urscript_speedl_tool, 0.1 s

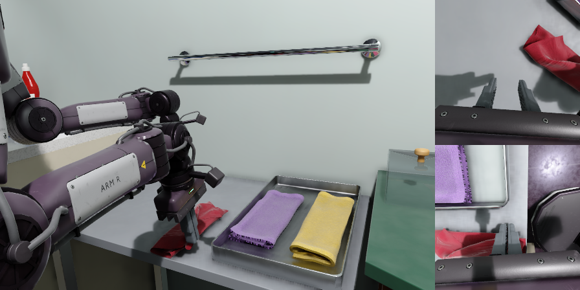R -66 337 592, 14 98 13, -42 18 -89, 2. L -111 303 857, 17 98 -8, 2 -9 -100, 36. Base. Camera 1104, -1 25 97, 100 4 0

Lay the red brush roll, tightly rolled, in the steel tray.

speedl(in_tool([0.000, 0.000, 0.000, 0.00, 0.00, 0.00]), a=5) # right
rq_move(246) # right
speedl(in_tool([0.049, 0.046, 0.018, 0.02, 0.02, 0.52]), a=5) # left
rq_move(170) # left
set_base([0.000, 0.000, 0.00])
